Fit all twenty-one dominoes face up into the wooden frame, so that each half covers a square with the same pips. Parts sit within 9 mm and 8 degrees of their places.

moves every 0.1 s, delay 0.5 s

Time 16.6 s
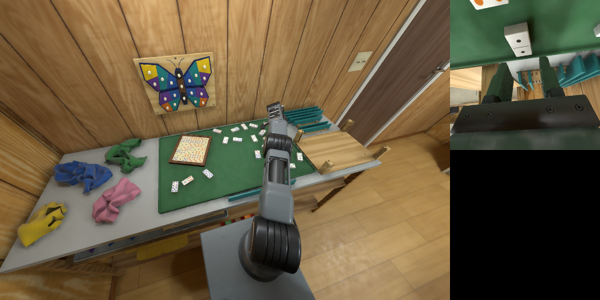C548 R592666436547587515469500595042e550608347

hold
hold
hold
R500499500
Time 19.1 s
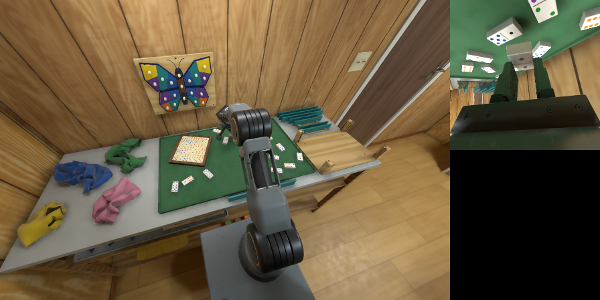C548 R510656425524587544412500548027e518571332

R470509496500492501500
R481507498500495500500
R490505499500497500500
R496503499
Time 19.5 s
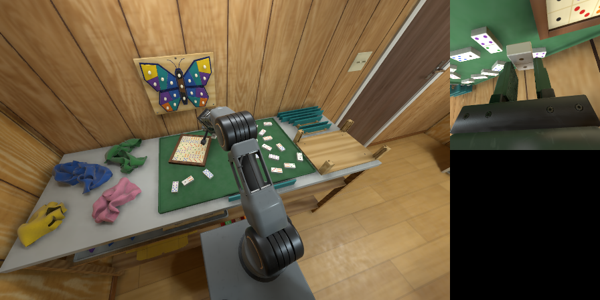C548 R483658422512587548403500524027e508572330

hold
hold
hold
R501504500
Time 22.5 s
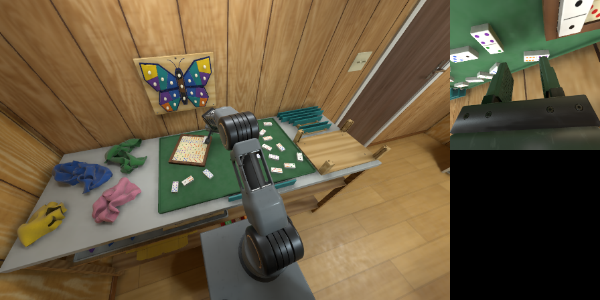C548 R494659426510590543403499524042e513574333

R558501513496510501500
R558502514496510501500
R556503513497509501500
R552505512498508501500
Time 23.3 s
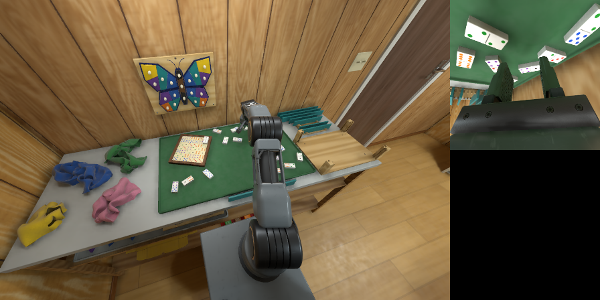C548 R545661438517594529414500551042e535586342

R509506502500501500500
R504502501500501500500
hold
hold
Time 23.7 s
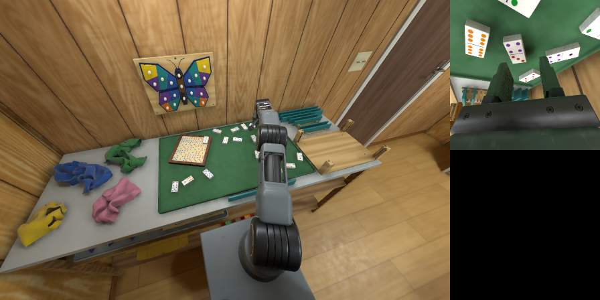C548 R562664442517595525419500559042e543600347

hold
R499507500500500500496
R499513500
R500514500
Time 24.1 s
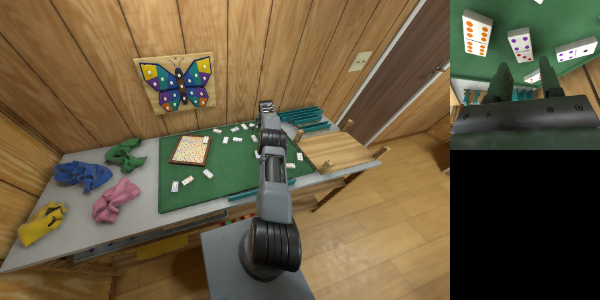C548 R564666442517595524420500560042e544603347

R500510500
R500507500
R500504500500500500482
hold
hold
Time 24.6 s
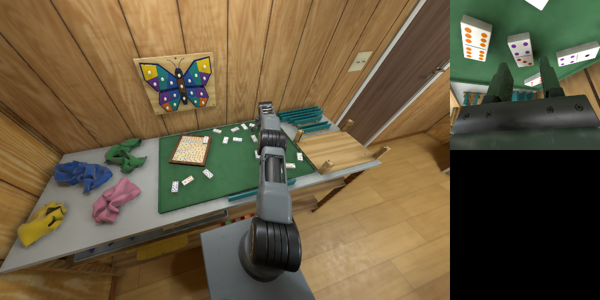C548 R564669442517596524420500560042e544605348

hold
R500498500
R500492500
R499484500500500500490
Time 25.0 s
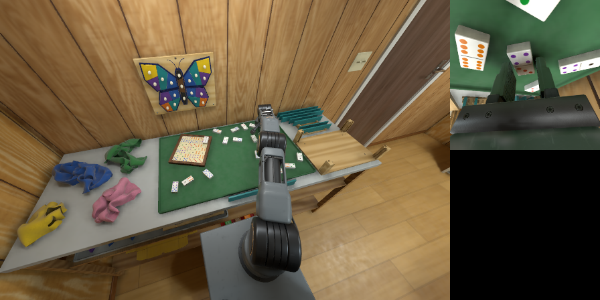C548 R564672442517595524420500560028e544606348

R492478498500499500500
R483476496500497500500
R470476494500495500500
R458479491499494500500
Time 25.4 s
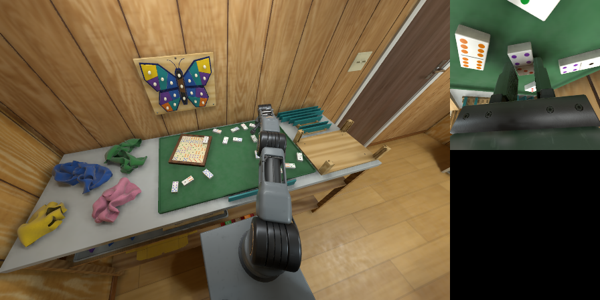C548 R564671442517595524420500560027e544605348

R447487489499493500500
R440496488500491500500
R438500487500491500500
R438500487500491500500
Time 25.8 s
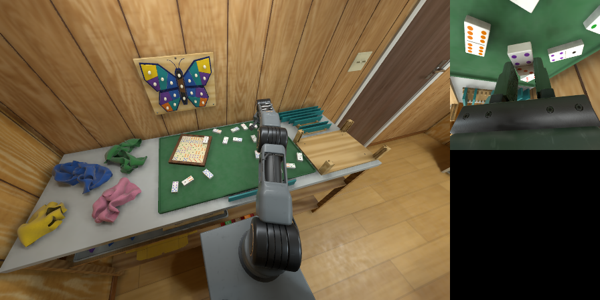C548 R559662441517595525418499557027e542598346

R438500487500491500500
R437500487500491500500
R437500487500491501500
R437499487500491501500
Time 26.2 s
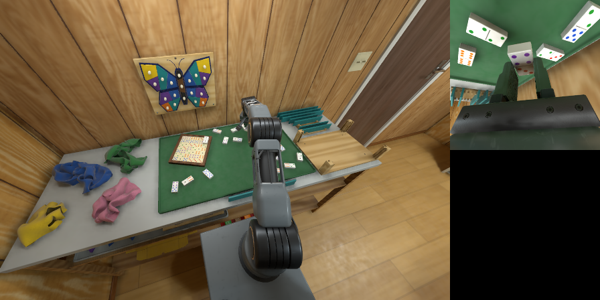C548 R535658436514595527412500547027e532585342

R438500487500491500500
R439502488500491500500
R444505489499491501500
R451507490499492501500
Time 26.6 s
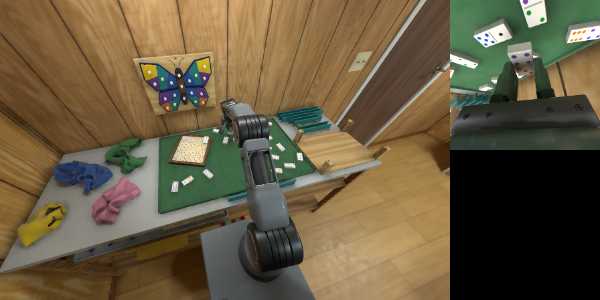C548 R504658429510595529405500533027e517580338

R461509492500494500500
R471509494501496500500
R481507496
R490505498500498500500
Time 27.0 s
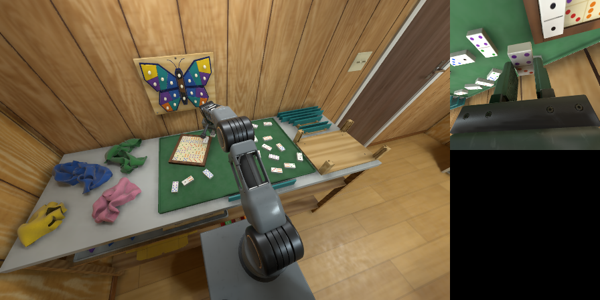C548 R478658424506595529402500520027e506582335

R496503499
hold
hold
hold
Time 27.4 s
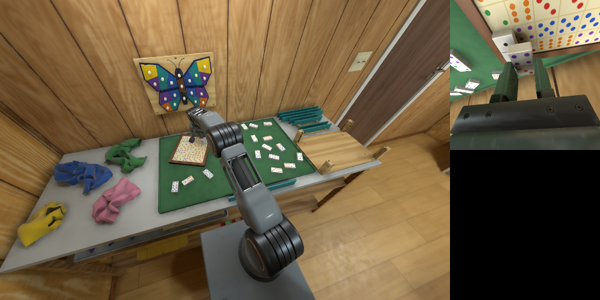C548 R464662421504595530401500513027e499587335

hold
R501504500500500501500
R501509500
R501509501
R502507502
R502505502
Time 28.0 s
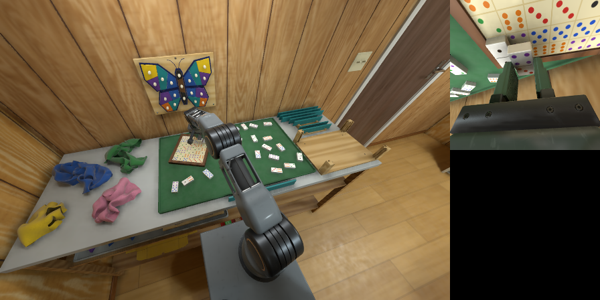C548 R463663421504595530401500512027e499587335

R501503501
R500501500
R500501500500500500511
hold
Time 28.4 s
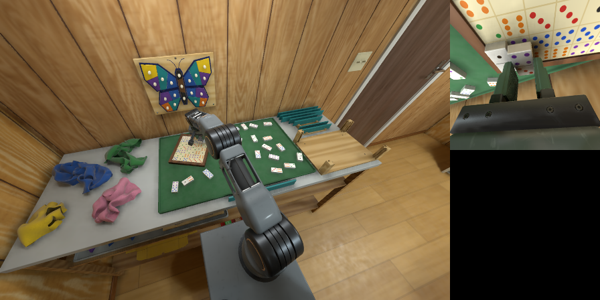C548 R464666421503595530401499512027e499589336

hold
hold
hold
hold
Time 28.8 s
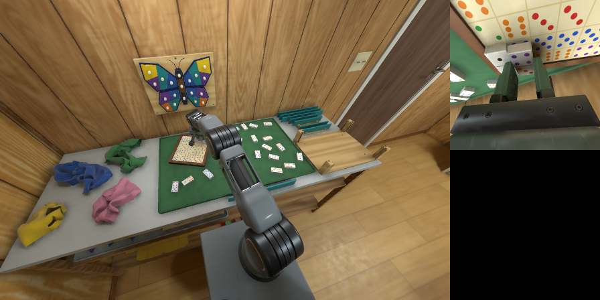C548 R464668421503595530401499512027e499589336

R500499500
R500494500
R501489500500501500504
R509484500500503500500
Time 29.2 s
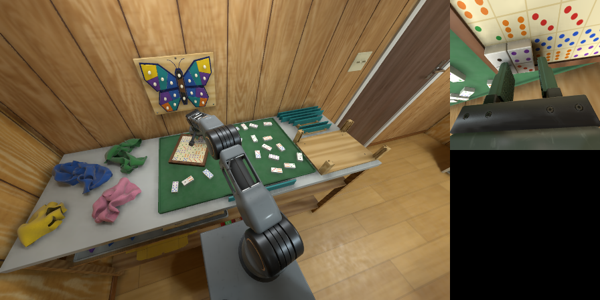C548 R464668422503595530401499512038e499589336

R519482500501505500500
R532487501502509500500
R544496502502514499500
R555500503502518499500
R563500503503520498500
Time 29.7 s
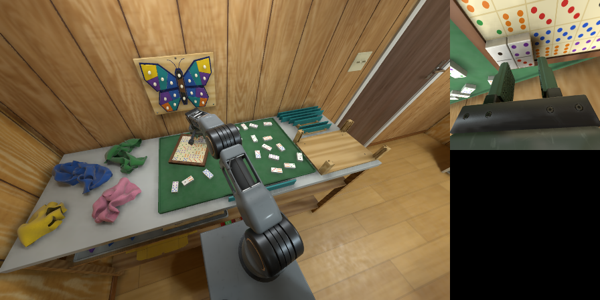C548 R464664422503595530401499513038e499588336

R567499503504521498500
R567499503503520498500
R567499503503521497500
R566500503503521497500
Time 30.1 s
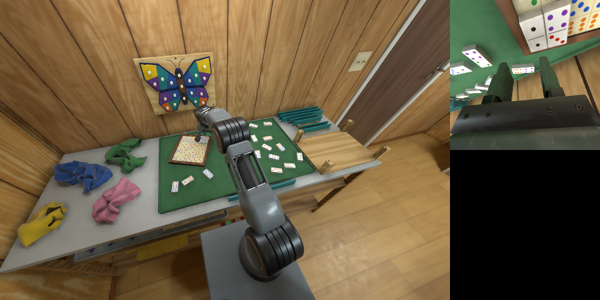C548 R480660422509595531404499529042e505581334

R566500503502521497500
R567500503502521497500
R566500504502520496500
R565501503502520496500
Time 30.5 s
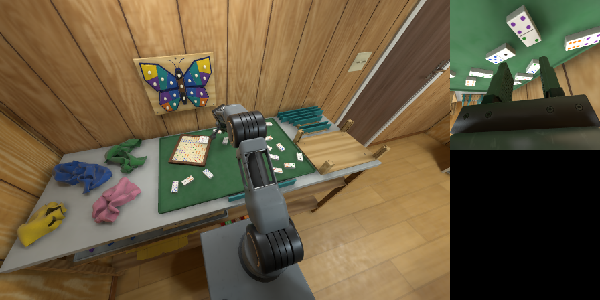C548 R509660424521593531418500557042e516575334

R559504503502519497500
R553507503501517497500
R541509502501513497500
R530509501501509498500
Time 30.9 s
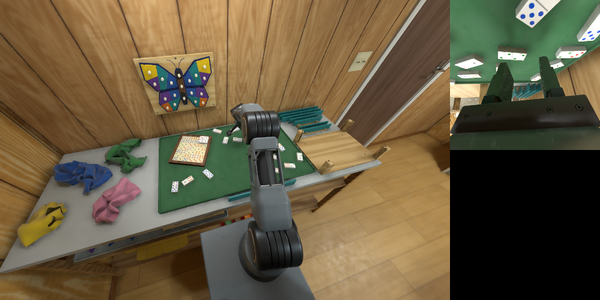C548 R542660425536590524444500583042e529576337

R519507501501506499500
R511505501500504499500
R504503501
hold
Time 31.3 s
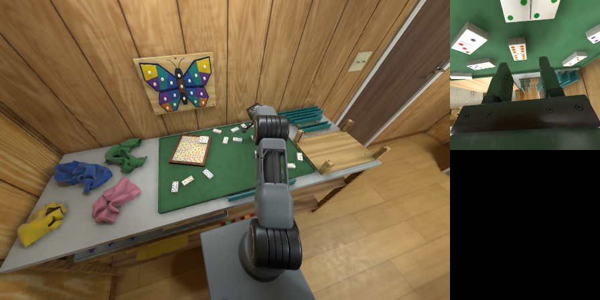C548 R564662426544588516464501593042e536581340

hold
hold
R499506500500500500496
R500512500
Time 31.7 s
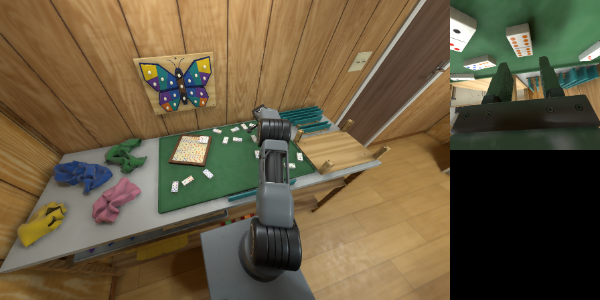C548 R571665427547587513473501596042e540587343

R500514500
R500511500
R500507500
R500503500501499500482
hold
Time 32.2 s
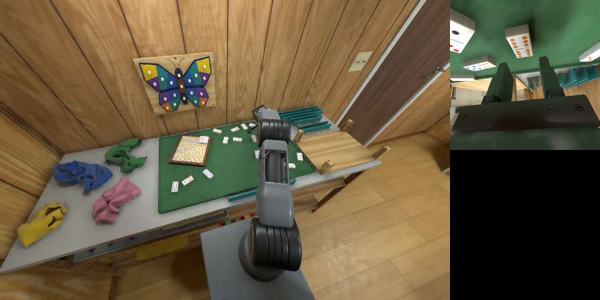C548 R571667427547587513472501596042e540588343

R500500500500500500500
R500500500
R500499500
R500492500
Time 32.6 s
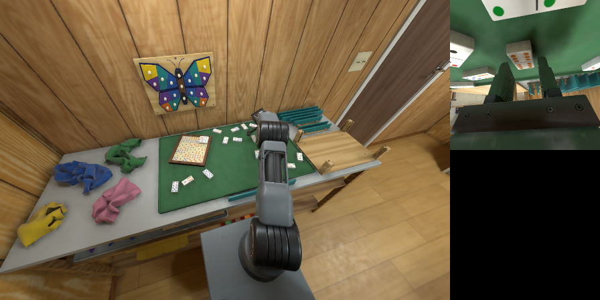C548 R571671427547587513472500596033e540590344

R499483500500501500490
R494477499503505502500
R487475500506510504500
R477474500509518508500
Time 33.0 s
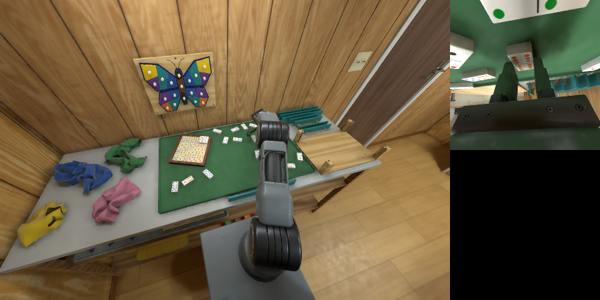C548 R571671427547587514472500596027e540590344

R467477499512525511500
R460485499514531513500
R454492499516536516500
R452496499515539517500
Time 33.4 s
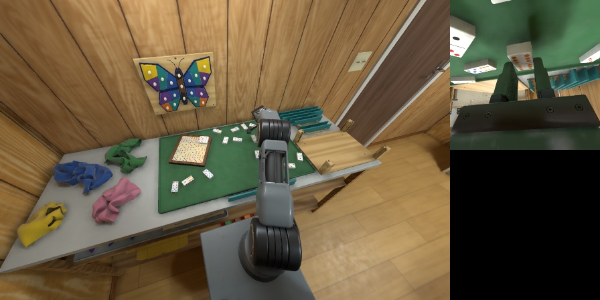C548 R569663427546588514477496597027e539584341

R452497499513539518500
R452499499511539518500
R452499499510539518500
R452500499508539518500
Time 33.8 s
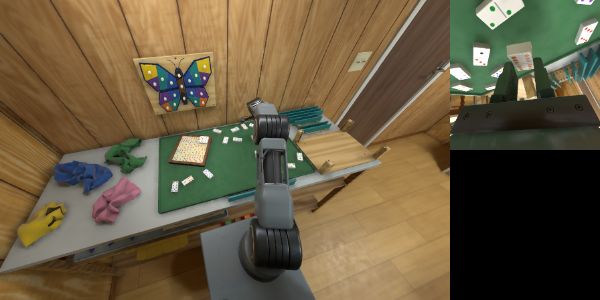C548 R554655426537592514520477595027e533579339

R452501499505540518500
R452501499503540518500
R452501500502540519500
R452500499500539519500
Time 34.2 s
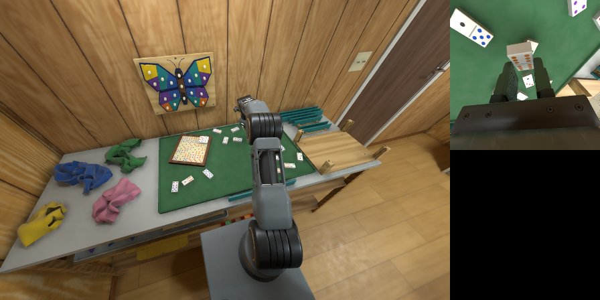C548 R533654426520597515575475561027e527577338

R452499499497539518500
R452499499495539518500
R452500499494538518500
R453501499491537518500
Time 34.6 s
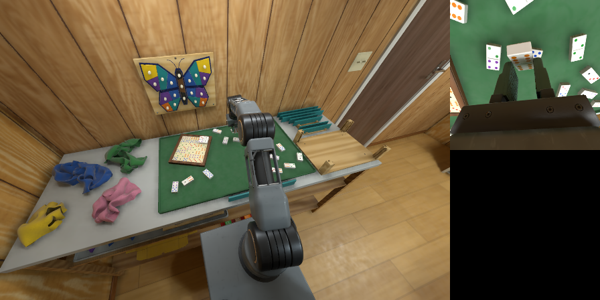C548 R511654425503599515600496504027e522579338

R453502500489537518500
R452503500487537517500
R453505499485536517500
R457508499485532515500
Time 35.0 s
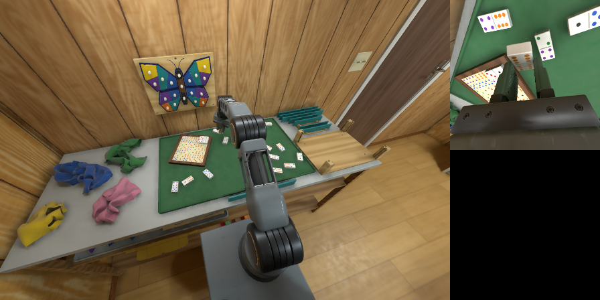C548 R490654425485598513582520447027e516582339

R462510500486527513500
R470511500488521510500
R478511500490515508500
R486509500493510505500
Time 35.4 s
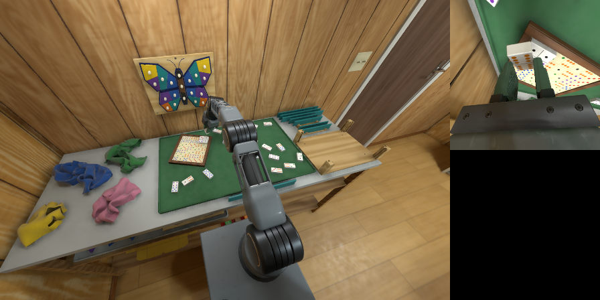C548 R469655424466594509534521409027e510591341

R492507500496506503500
hold
hold
hold
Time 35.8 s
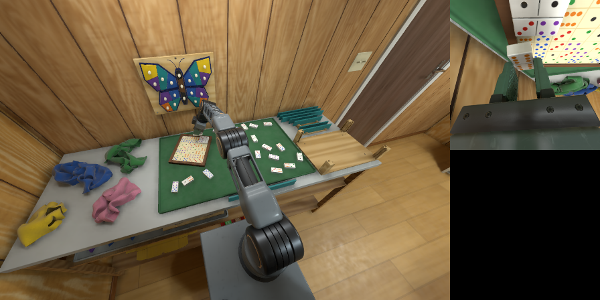C548 R455659424454589506498506400027e507599343

hold
R500505500
R501509500501499500500
R501509501
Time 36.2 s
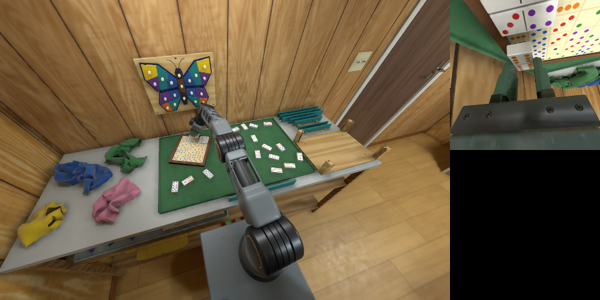C548 R450662424450587505488498401027e505604343

R502507501
R502507501
R501506501
hold
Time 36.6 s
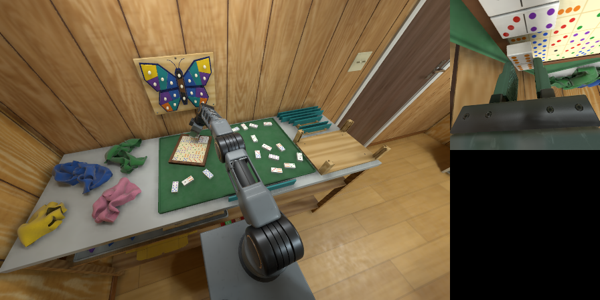C548 R451664424450587505488499401027e505605343

R500501500500500500511
hold
hold
hold
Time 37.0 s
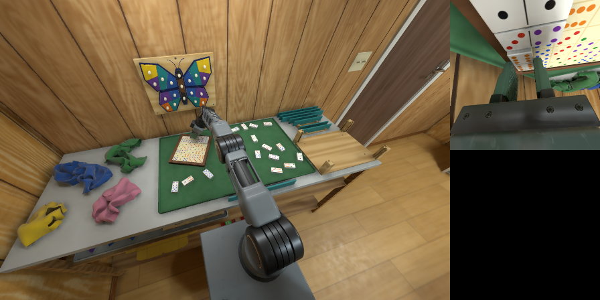C548 R451667424450587505489499401027e505606344

hold
hold
hold
R500495500
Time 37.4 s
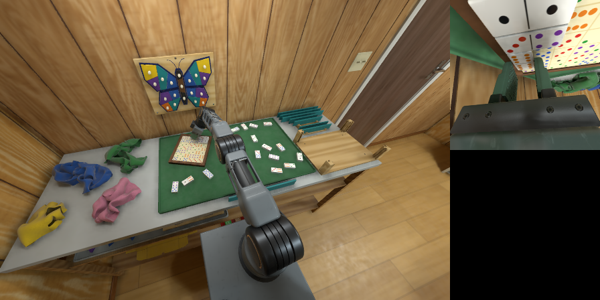C548 R451667425450587505489499401037e505607344

R502489500500500500504
R508482497500500499500
R517480494500500498500
R529486489499500497500
R540496484499499496500
R551500480499499494500
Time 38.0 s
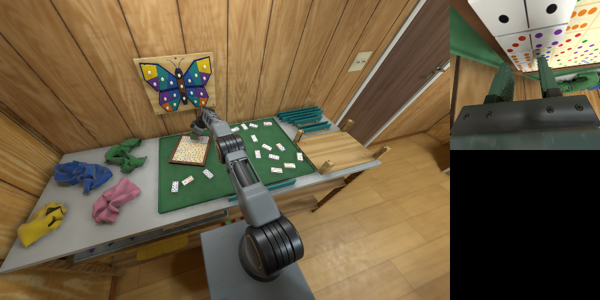C548 R451666424450587505489499401038e506606344

R558500477499499493500
R560501477499499493500
R561502477499500493500
R561501477499500493500
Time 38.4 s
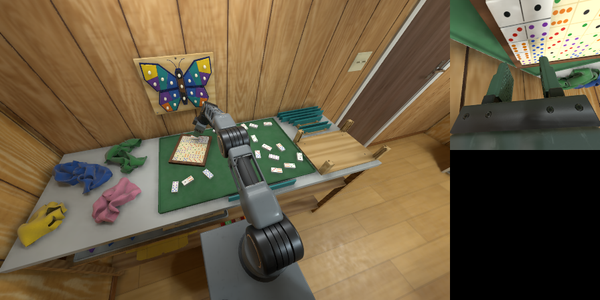C548 R461659421453588504489499401042e511589341

R561501476499499493500
R561501477499499493500
R561502477499499493500
R562501477499499493500
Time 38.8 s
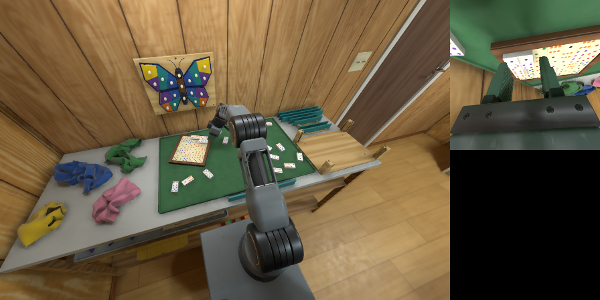C548 R486660411462592503490499401042e521573334

R561501477499500493500
R561501477499500492500
R561502477499499492500
R562502478499499493500
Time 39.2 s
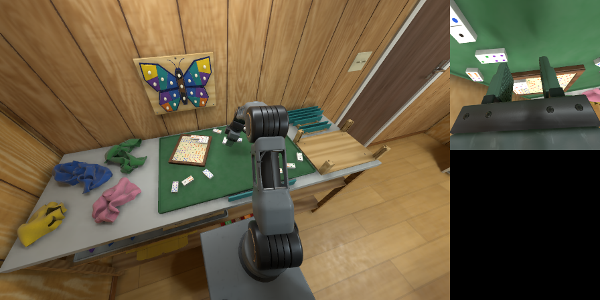C548 R509660402470595503490500400042e529566329

R562501478499500493500
R561502478499500493500
R560504478499499493500
R556506480499499493500
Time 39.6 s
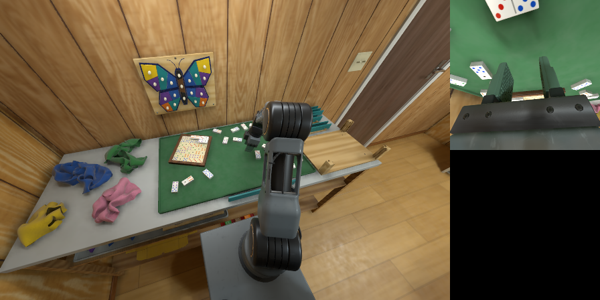C548 R539660391481598502491500400042e541559322

R550508482499500494500
R540509486500500495500
R529510490500500496500
R518509494499500497500
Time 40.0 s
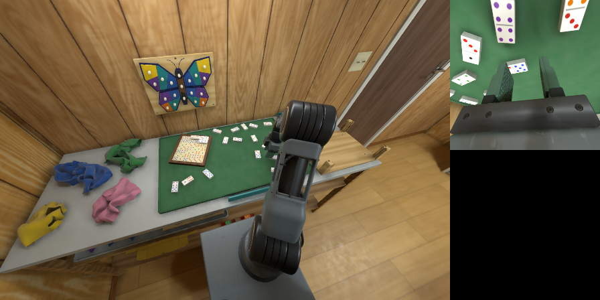C548 R566661381490599500492500400042e550558317

R511506497
R505502499500500499500
hold
hold
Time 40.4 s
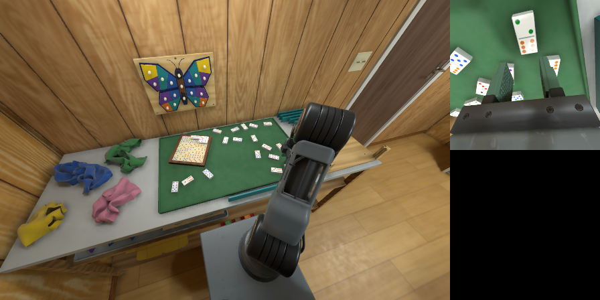C548 R585664373498600500493500400042e557559316

R500507501500500500496
R501514500
R501515500
R500510500
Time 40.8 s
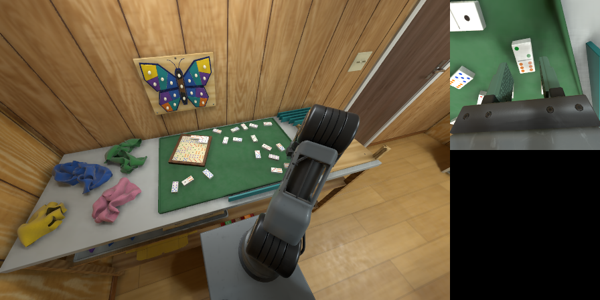C548 R589667372500600500493500400042e558560316

R499506500
R500504501500500500482
hold
R500500500
